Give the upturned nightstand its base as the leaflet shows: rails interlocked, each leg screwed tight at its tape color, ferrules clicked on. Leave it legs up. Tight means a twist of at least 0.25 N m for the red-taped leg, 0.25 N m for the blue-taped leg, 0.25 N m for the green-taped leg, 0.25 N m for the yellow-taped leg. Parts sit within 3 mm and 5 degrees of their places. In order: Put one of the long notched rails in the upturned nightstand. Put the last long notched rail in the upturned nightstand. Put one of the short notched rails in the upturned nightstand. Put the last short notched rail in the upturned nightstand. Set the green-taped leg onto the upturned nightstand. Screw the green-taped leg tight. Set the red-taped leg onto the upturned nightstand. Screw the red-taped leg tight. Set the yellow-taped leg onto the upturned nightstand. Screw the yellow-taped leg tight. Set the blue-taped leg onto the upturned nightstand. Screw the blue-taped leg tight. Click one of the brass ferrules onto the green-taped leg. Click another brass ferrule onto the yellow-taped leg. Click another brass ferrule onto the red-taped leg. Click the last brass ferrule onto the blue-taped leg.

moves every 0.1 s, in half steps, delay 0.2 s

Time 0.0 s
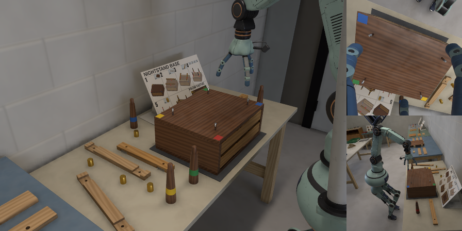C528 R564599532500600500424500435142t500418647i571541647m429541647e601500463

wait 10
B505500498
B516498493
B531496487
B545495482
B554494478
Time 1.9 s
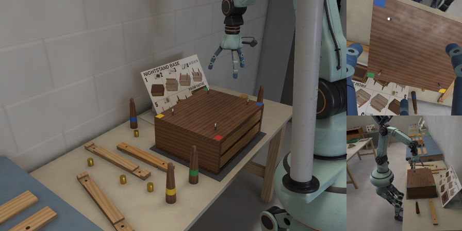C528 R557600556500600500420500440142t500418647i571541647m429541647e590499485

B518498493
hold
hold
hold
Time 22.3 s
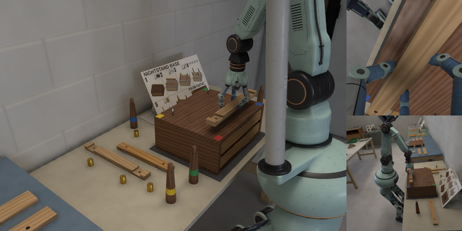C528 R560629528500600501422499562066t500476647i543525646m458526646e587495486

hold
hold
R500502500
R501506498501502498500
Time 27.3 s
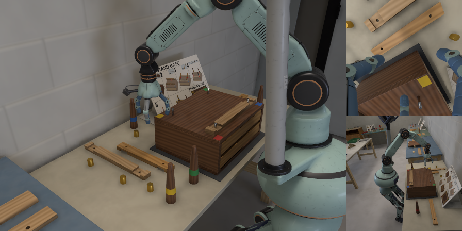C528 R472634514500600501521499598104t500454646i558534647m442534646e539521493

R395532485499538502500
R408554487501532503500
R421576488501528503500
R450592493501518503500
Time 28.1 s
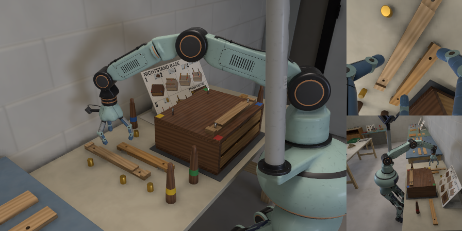C528 R437656509500600501562500579104t500454646i558534647m442534646e515559491

hold
hold
hold
R500520500
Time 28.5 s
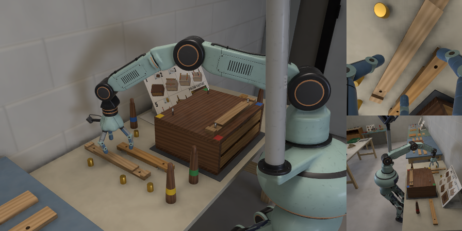C528 R437665509499600501562500579104t500454646i558534647m442534646e513564491

R500540500
R500554500
R500558500
R500548500499500502500
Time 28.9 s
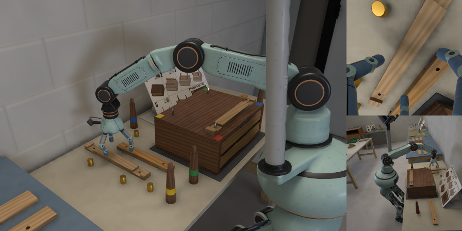C528 R437669509499600501562500579104t500454646i558534647m442534646e513567491

R500532500
R500516500
R500506500500500500500
hold
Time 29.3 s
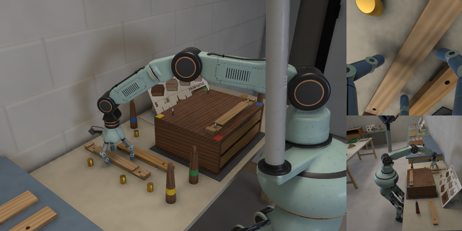C528 R437679509499600500562501579104t500454646i558534647m442534646e512575491

hold
Rt500509500i491495500m508495500
Rt500522500i485491500m516491500
Rt500522500i485492500m515491500
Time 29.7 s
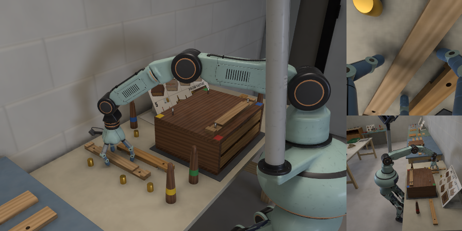C528 R437680509499600500562501579104t500455646i558533647m442534646e512575491

Rt500516500i491495500
Rt500514499
Rt500518496i496496500m504497500
Rt500521493i494493499m505494500
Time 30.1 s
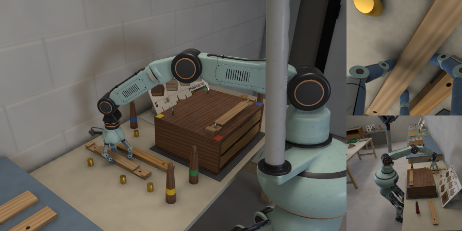C528 R437680509499600500562501579070t500474648i544527647m456526647e512575491

Rt500521492i493489499m506490500
Rt500520490i492484498m507485499
Rt500519489i491479497m508480498
Rt500519488i491475496m509476497
hold
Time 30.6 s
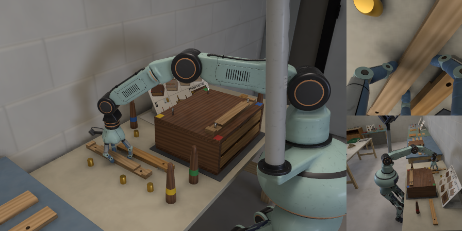C528 R437679509499600500562501579068t500479648i543529647m457529647e512575491

R498496499
R498478499
R500454500
R500426500
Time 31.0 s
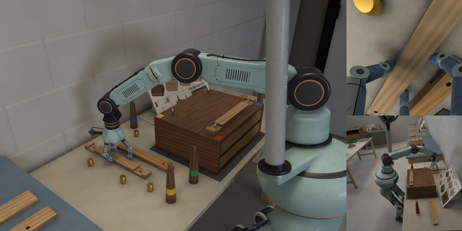C528 R437679509499600500562501579067t500474647i544523646m458524647e512575491

R500408500
R500418500
R500444500
R500472500
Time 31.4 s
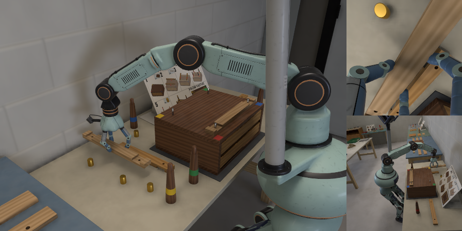C528 R437663509498600500562501579067t500474647i543523646m457524647e513564491

hold
R499498502
hold
hold
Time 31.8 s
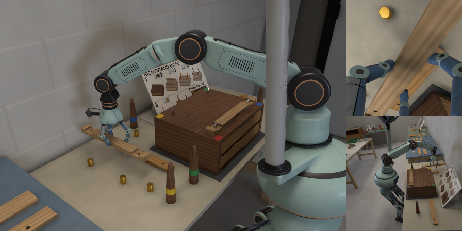C528 R437658509499600500562501579067t500474647i543523646m457524647e515560491

R500478500
R500450500
R500420500
R503402499
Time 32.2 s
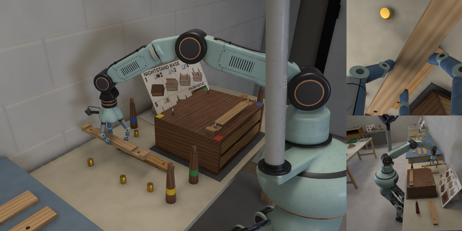C528 R436655509499600500562501579067t500474647i543523646m457524647e515559491

R507392504500496500500
R518396512500488500500
R543412526499478497500
R565430539499466497500
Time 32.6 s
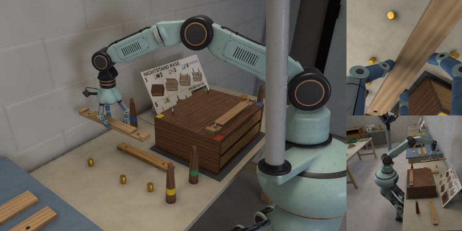C528 R438634509498600500560501580067t500474647i543523646m457524647e519548490

R582458550500456500500
R590482556500452500500
R594496558499450497500
R592500557499450497500
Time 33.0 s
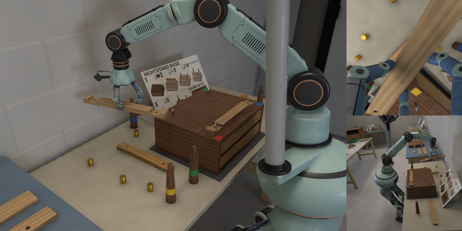C528 R452621519498600500536500593067t500474647i543523646m457524647e530532493

R594502558501450498500
R594502558501450498500
R595502556501450498500
R594502558501448498500
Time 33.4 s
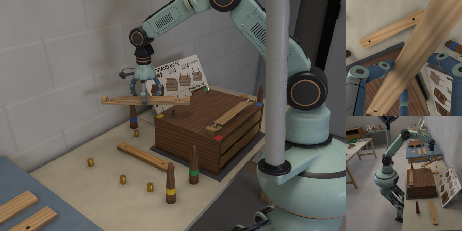C528 R472622531499600500499500600067t500474647i543523646m457524647e542521498

R594502558501448498500
R594502558499450497500
R592502557499450497500
R594504558500448500500
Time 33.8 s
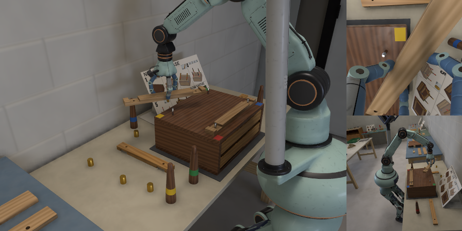C528 R493623544499600501462499592067t500474647i543523646m457524647e553514502

R592502557500450500500
R587504553501454498500
R562516537501468498500
R533526519501482498500
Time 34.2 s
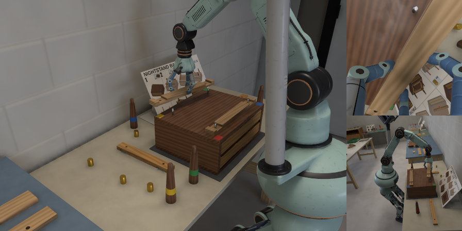C528 R513623557499600500430499572067t500474647i543523646m457524647e562511506

R510520507
R502506501501498498500
hold
hold
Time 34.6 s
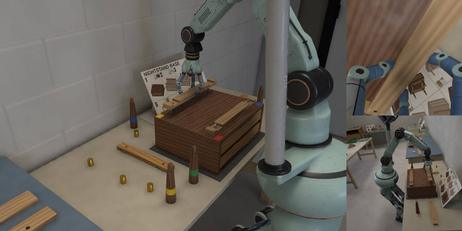C528 R519628561500600501422499563067t500474647i543523646m457524647e564511509

R499506502498502499500
R499514502498502496500
hold
hold
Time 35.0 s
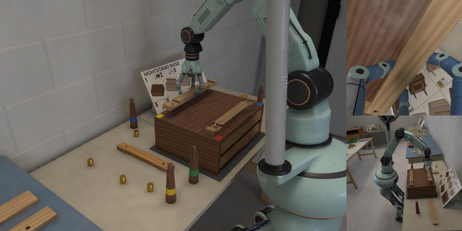C528 R519628561501600500423500563067t500474647i543523646m457524647e564512509

R500500500
R500500500
hold
R500504500
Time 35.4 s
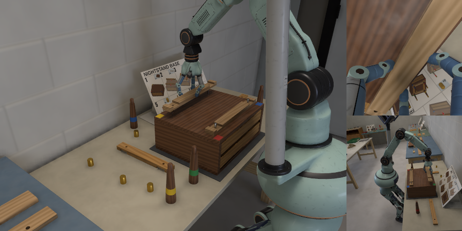C528 R519630561502600500423501563067t500474647i543523646m457524647e563513510

R500508500
R500510500
R500508500
hold
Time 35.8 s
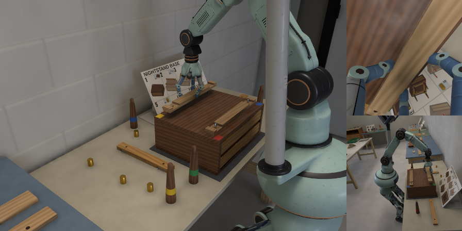C528 R519631561502600500423501563067t500474647i543523646m457524647e563513511

R500500500497500501500
hold
R500500500500500500500
hold
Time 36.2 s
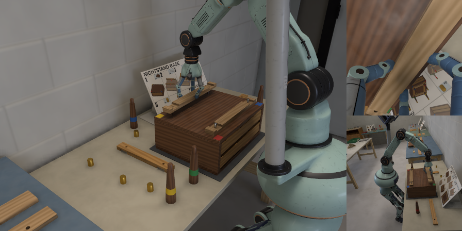C528 R519632561501600499423502563067t500474647i543523646m457524647e562514511

hold
R501510498
R501522498
R500526500
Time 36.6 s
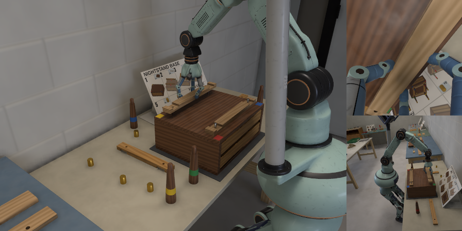C528 R519632561501600499423501563067t500474647i543523646m457524647e562514511

R499524502
R501518503
R499514504
R499506504
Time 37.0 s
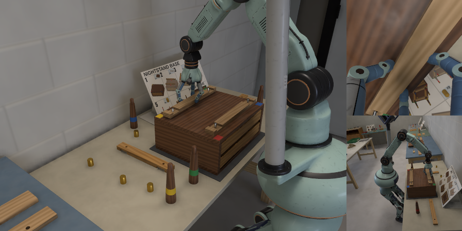C528 R519638561502600499423502563067t500474647i543523646m457524647e561516513

hold
hold
Rt500491500i509505500m490506500
Rt500478499i520512498m480512498
Rt500479498i523513497m477513497
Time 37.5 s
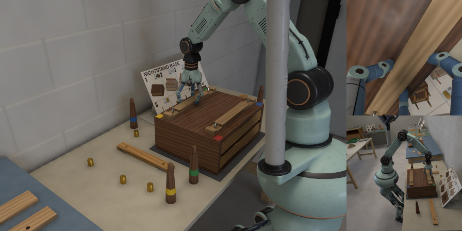C528 R519639561501600499423502563067t500473647i544522646m458523647e560517514

Rt500477498i521513496m480512496
Rt500493499i505505500m495504500
Rt500502501i496500502m503499502
Rt500507501i492497503m507497502
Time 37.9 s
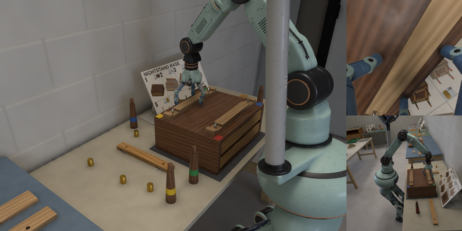C528 R519639562501600499423501563119t500448646i567536644m435536644e560517514

Rt500506501i493497502
Rt500503500m503498501
hold
hold
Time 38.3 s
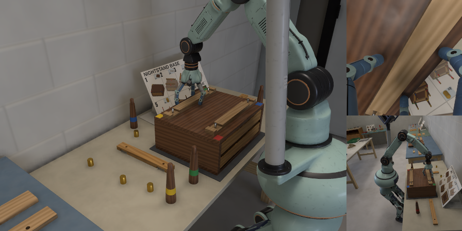C528 R519639562501600499423501563106t500454647i560534646m440534646e560517514

Rm501500500
R500498500
R500478500
R506458506
R528454531
R552464559
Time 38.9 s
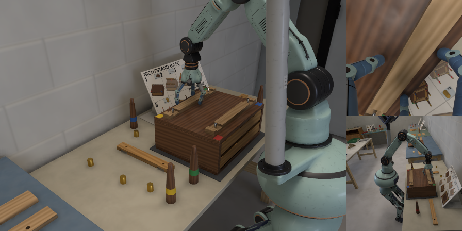C528 R519637562501600499423502563104t500455647i559534646m442534647e561516514

R567478576
R571490581
R573494582
R573492582
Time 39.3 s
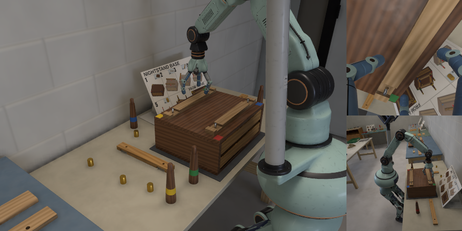C528 R528629572501600499423501563104t500455647i559534646m442534647e566515515

R576492584502500501500
R574494583
R574494583
R573494585
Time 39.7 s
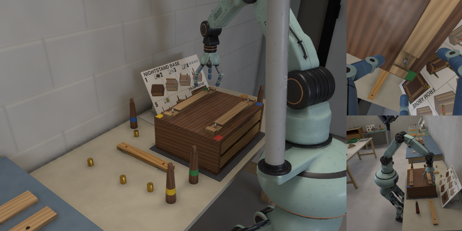C528 R544628591501600499423501563104t500455647i559534646m442534647e572519524

R573494585
R574494583
R573494582
R573496582
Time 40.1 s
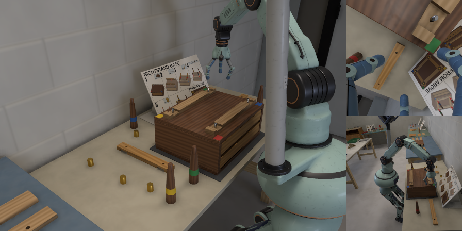C528 R560626609500600499423501563104t500455647i559534646m442534647e579526534

R571512581503498499500
R567532576
R552562559502500501500
R537586542
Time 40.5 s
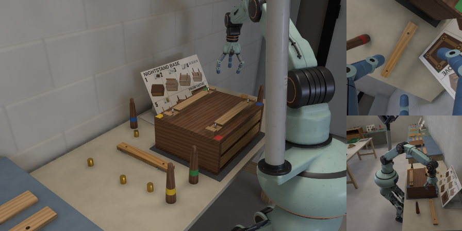C528 R575626627500600499422501563104t500455647i559534646m442534647e586540545

R519596522
R506596509
R499596502
R498590499
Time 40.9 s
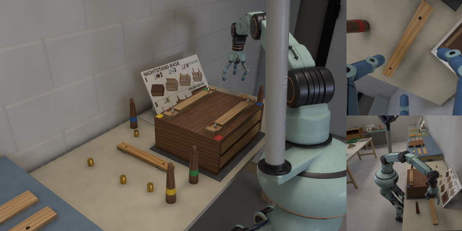C528 R584642637500600499422500563104t500455647i559534646m442534647e591558553

R498574499
R500554500
R500530500
R500508500
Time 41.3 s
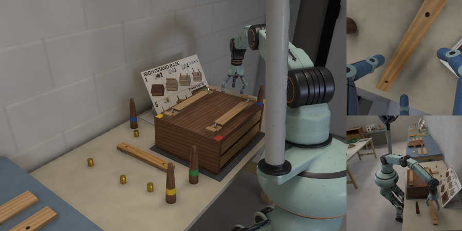C528 R584661637500600500422500563104t500455647i559534646m442534647e590568556

hold
hold
R500518500
R500538500
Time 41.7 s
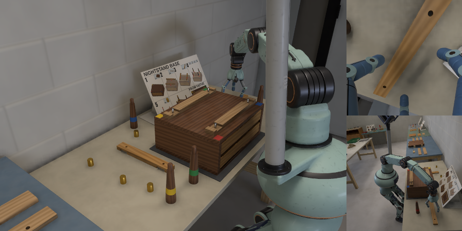C528 R584665637500600500422500563104t500455647i559534646m442534647e590571556

R500554500
R502558501
R500548500
R500534500
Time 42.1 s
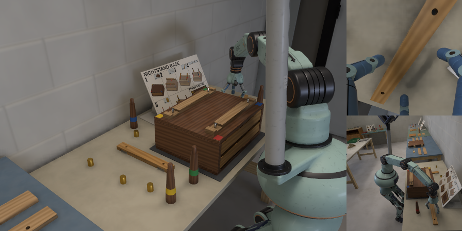C528 R584672637500600500422500563104t500455647i559534646m442534647e590576557

R500516500
hold
hold
Rt500511500i492495500m510494500
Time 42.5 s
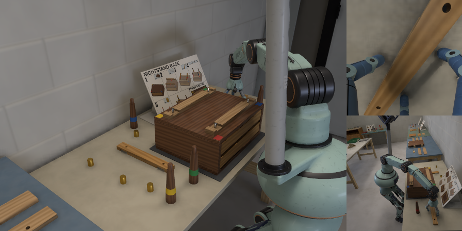C528 R584680637500600500422500563104t500455647i559534646m442534647e591583557

Rt500522500i484491500m516491500
Rt500522500
Rt500515500
Rt500512498i495498500m504497500
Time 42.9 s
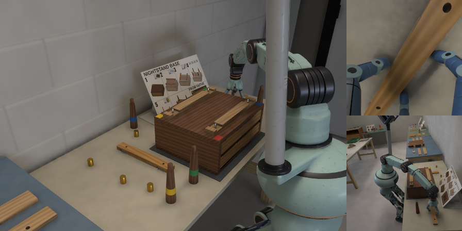C528 R584680637500600500422500563079t500469647i549528647m452528647e591583557

Rt500516496i494495500m505495500
Rt500519494i493493500m506492500
Rt500520492i491489500m508489499
Rt500520491i491484500m509485499
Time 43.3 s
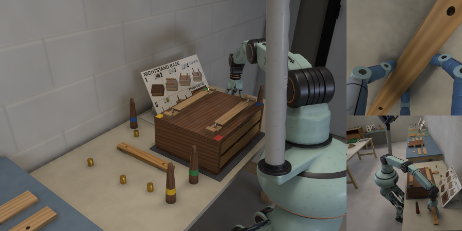C528 R584680637500600500422500563069t500477648i544529646m456528647e591583557

Rt500520490i490480499m510481498
Rt500520489i490476497m511478497
hold
R500498500
R500480500
R499454502
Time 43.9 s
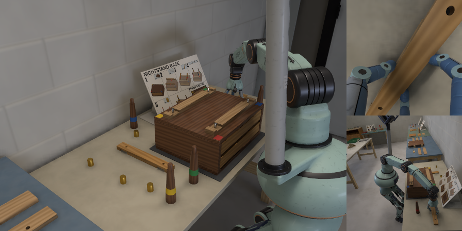C528 R584679637500600500422500563067t500476648i543526647m457526647e591583557

R499424502
R500408500
R501418498
R500444500
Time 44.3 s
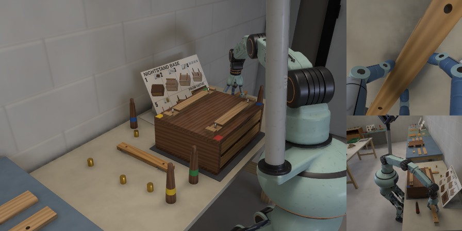C528 R584671637500600500422500563067t500475648i543524647m458525647e590575557

R500472500
hold
R500498500
hold
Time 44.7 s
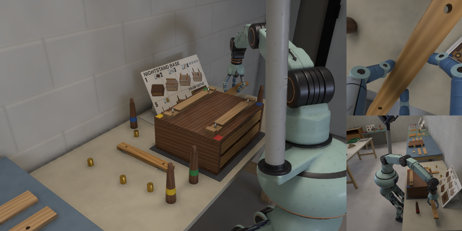C528 R584658637500600500422500563067t500474648i543524647m458525647e590566555

R500496500
R500476500500510500500
R500452500500522500500
R499422497500536500500
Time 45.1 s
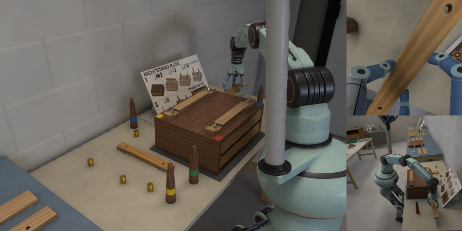C528 R584657637500600500423500563067t500474648i543524647m458525647e590566555

R497402491500548500500
R490400472500558500500
R483414453500562500500
R475438430498560499500
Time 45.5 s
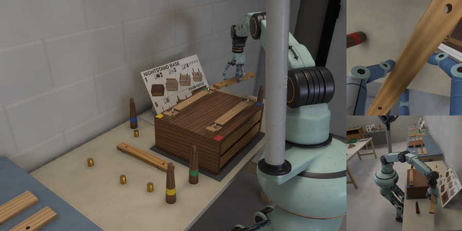C528 R583640636500600501445499584067t500474648i543524647m458525647e590556553

R468456411498560499500
R466478400498556499500
R463490393499554502500
R461496392499552502500
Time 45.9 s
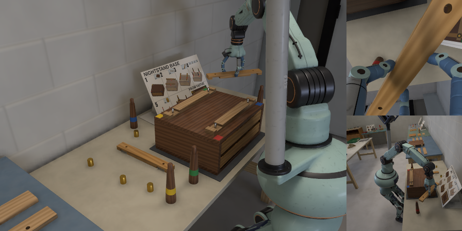C528 R578628620500600501487499599067t500474648i543524647m458525647e587534541

R462496395498550499500
R464496396498550499500
R465496395497552501500
R463496393499552502500
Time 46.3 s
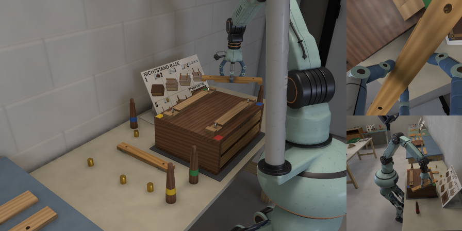C528 R570627596501600501526499597067t500474648i543524647m458525647e584517527

R465500402499548502500
R475512430497534501500
R488524463497518501500
R496518488
